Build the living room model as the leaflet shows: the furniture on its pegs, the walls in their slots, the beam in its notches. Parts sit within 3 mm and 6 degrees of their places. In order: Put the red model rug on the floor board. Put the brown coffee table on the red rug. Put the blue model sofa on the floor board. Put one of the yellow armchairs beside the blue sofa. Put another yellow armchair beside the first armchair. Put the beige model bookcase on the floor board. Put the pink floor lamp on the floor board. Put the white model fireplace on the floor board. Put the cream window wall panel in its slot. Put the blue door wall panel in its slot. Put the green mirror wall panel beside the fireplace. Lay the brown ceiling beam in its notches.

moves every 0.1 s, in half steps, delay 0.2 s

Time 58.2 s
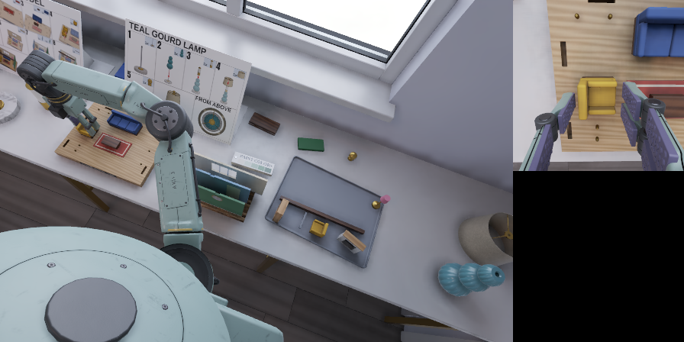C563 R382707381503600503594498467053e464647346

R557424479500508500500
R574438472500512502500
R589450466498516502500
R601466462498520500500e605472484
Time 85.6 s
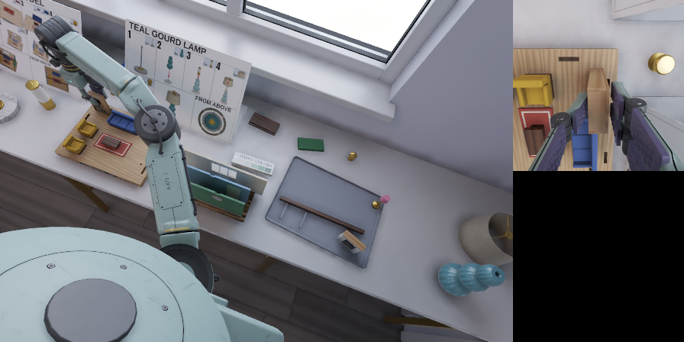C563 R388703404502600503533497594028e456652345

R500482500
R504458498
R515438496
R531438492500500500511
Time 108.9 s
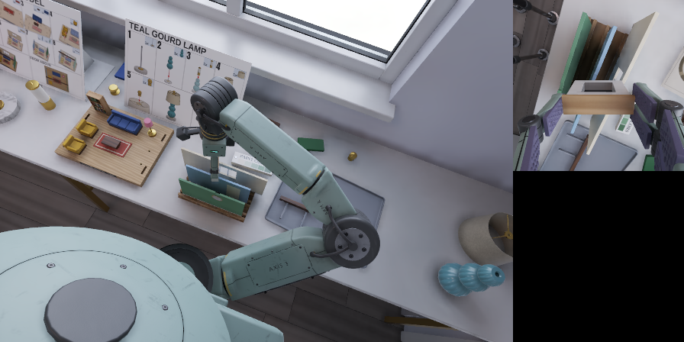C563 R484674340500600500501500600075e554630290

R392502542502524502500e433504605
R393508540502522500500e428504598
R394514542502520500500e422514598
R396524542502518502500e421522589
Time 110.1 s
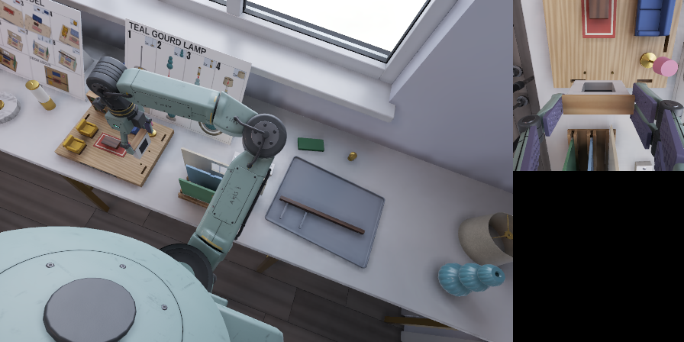C563 R430695361501600500534500594075e516639335

R502518502
hold
R502502500
hold
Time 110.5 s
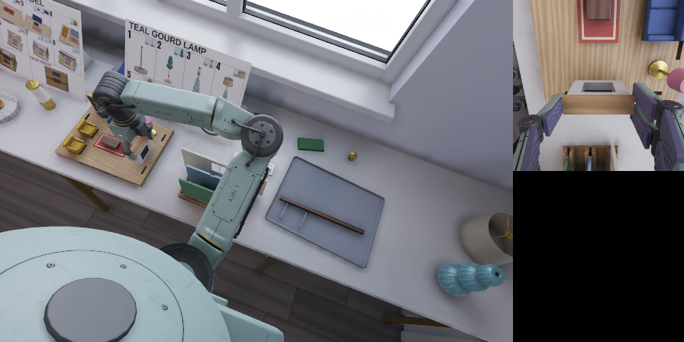C563 R430703361500600500534499594075e517641336

hold
R500504498
R500508498
R500512500
R500514500
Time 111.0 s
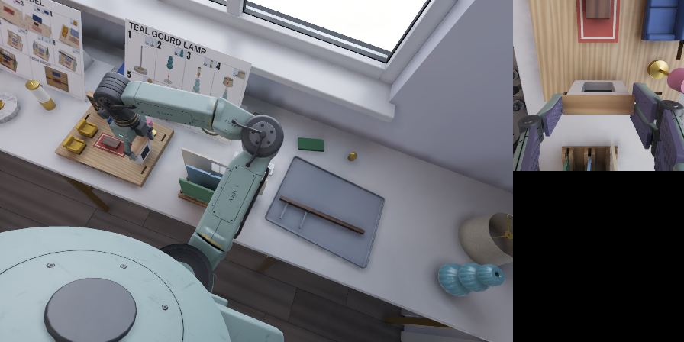C563 R430703361500600500534499594075e517642336

R500512500
R500510500
R500508500
R500508500
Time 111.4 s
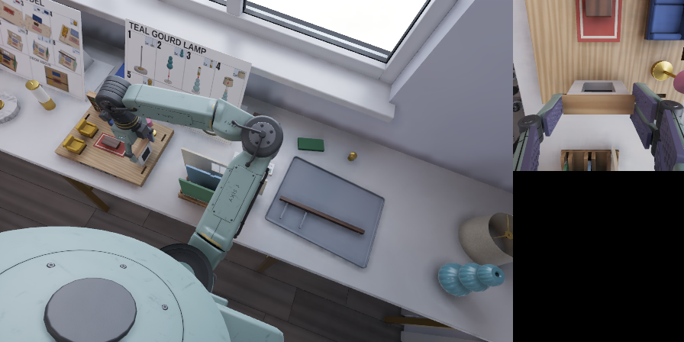C563 R430706361500600500534500594075e517643336

hold
R500504500
hold
hold
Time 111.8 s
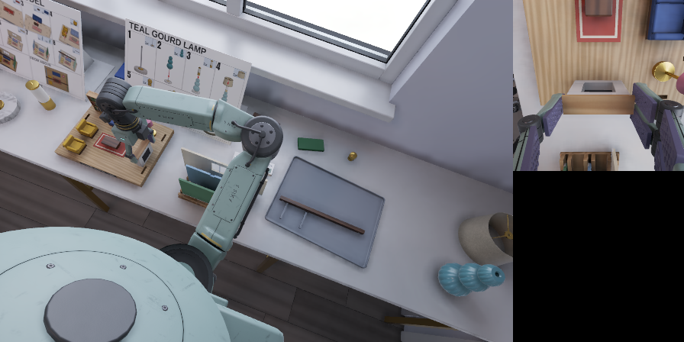C563 R430707361501600501534499594075e517643336

R500504500498500502510
hold
hold
hold
hold
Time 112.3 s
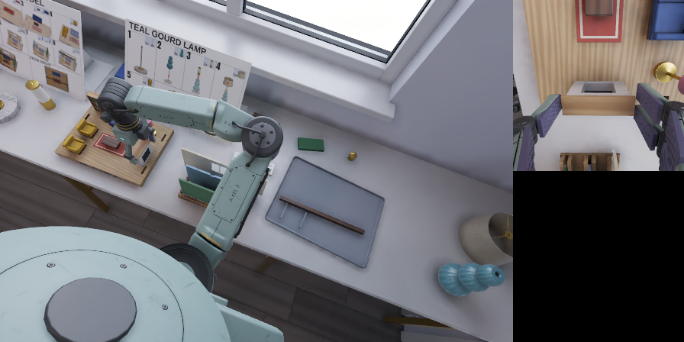C563 R430707361500600500534500594085e517644337

hold
R500488500
R500472500
R500454500
R500448500
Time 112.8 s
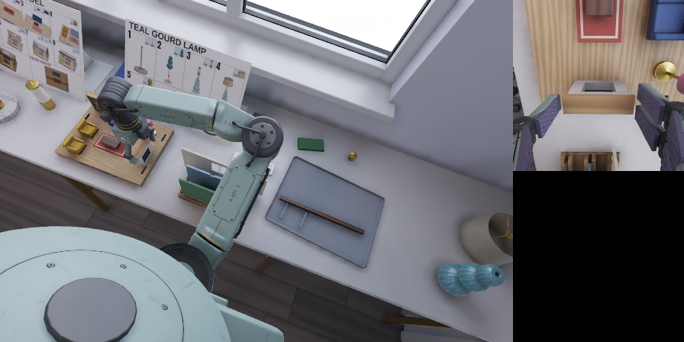C563 R430703361500600500534500594085e517642336

R502454500
R500464500
R500480500
R500492500
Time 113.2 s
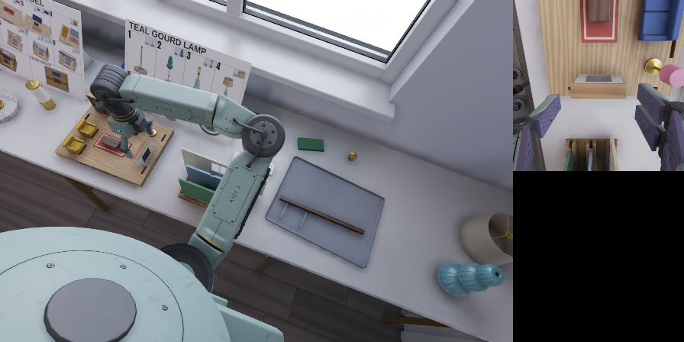C563 R431695361500600500534500594085e517638335

hold
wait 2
B496504500
B490512500
B482521500
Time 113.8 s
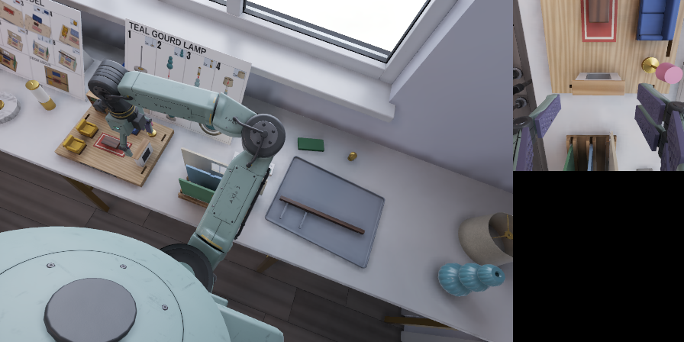C563 R431694361500600500534500594085e516638334

B476529501
B471534501
R498500500 B469538500
B467540500
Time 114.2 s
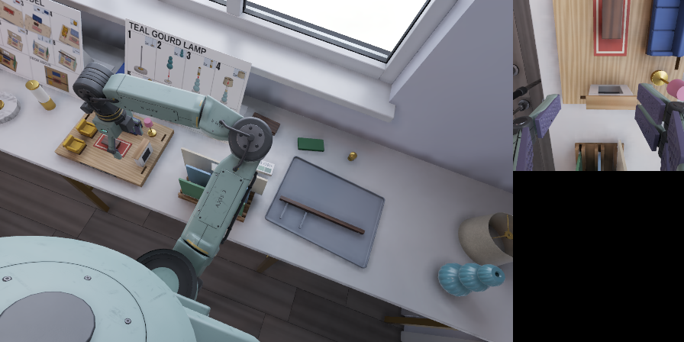C563 R419694356500600500533500594085e503638330

B468539500
B472534501
B476530500
B482522500
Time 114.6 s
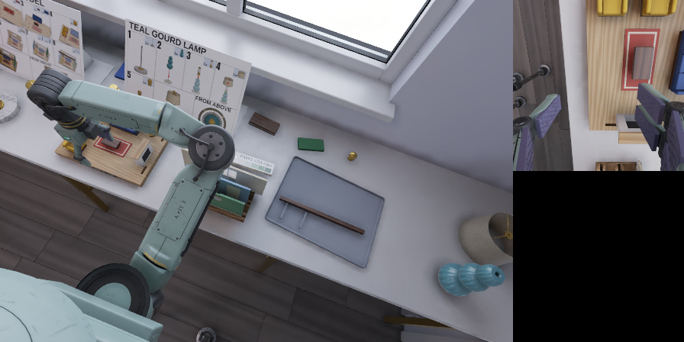C563 R399694349500600500533500594085e483638323

B488514500
hold
hold
hold
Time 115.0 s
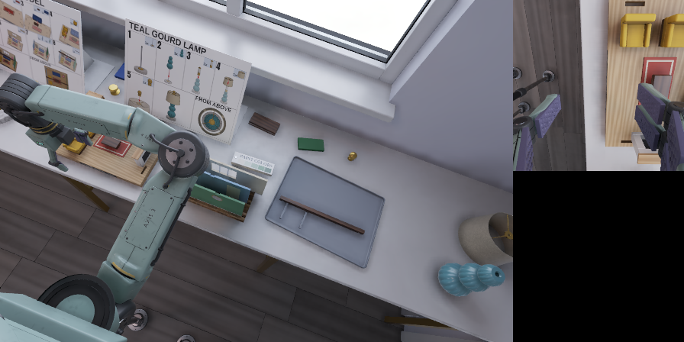C563 R389694346500600500533500594085e475638320

hold
hold
R506482501
R518464500500500500460
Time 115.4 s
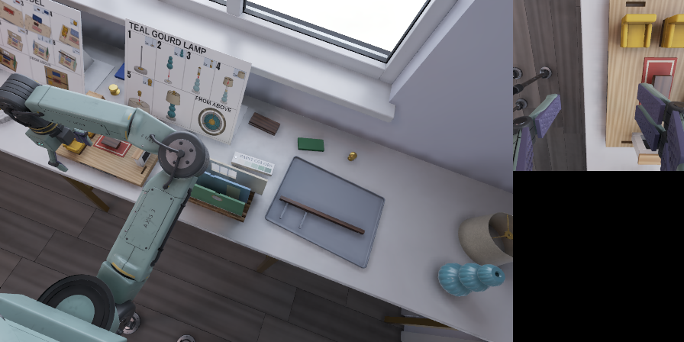C563 R389694346500600500533500594085e476638320

R546456499500500500460
R577460499500500500460
R599472500500500500460
R609480501500500500460
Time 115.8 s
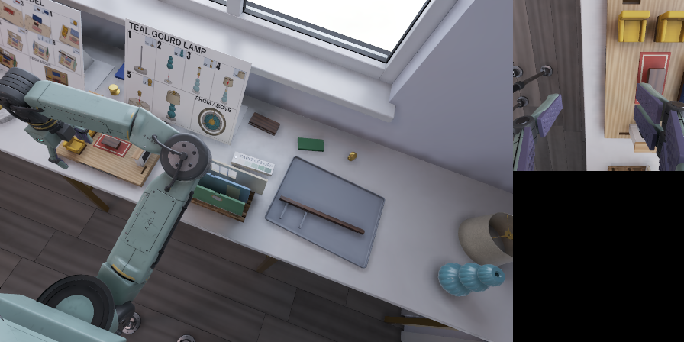C563 R395688346500600500533500594075e483635315

R613488501500500500460
R613494499498500498466
R615498499
R613500499
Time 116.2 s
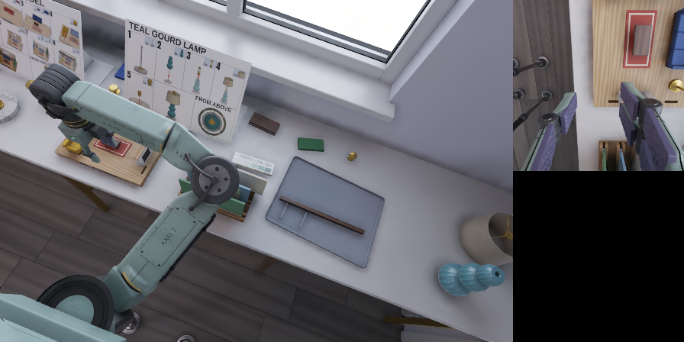C563 R418684346499600501533500594040e499638302

R615500499500500500500
R611500499
R611500501
R613500501e535492426
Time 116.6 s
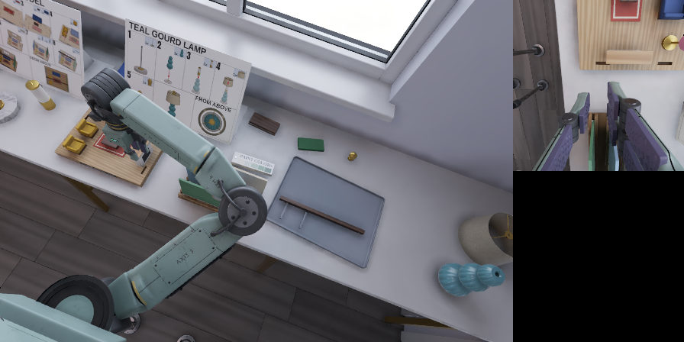C563 R442683345499600500533500594020e512642288

R613500501500500498500e531490425
R613500499e526500435
R611502499e523510444
R613504501e515488441
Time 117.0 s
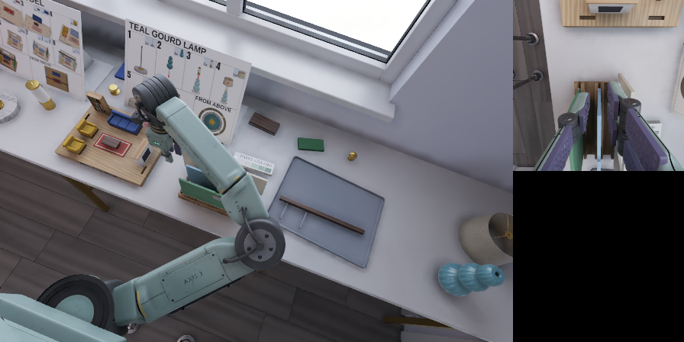C563 R465683345499600500533500594020e519643273

R611504501e510486447
R601506500
R575510499
R548514500
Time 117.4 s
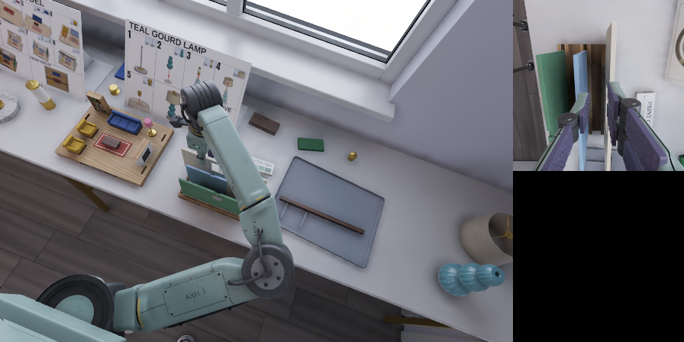C563 R488684345499600500533500594020e522642263

R522510501
hold
hold
hold
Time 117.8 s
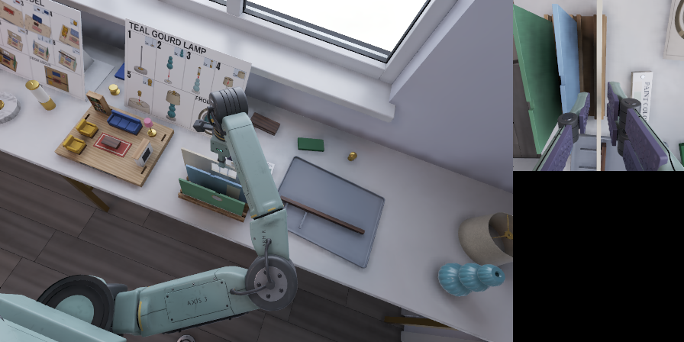C563 R497686345499600500533500594020e523644261

R498510500
R498524500502500498500
R500544500
R500554500
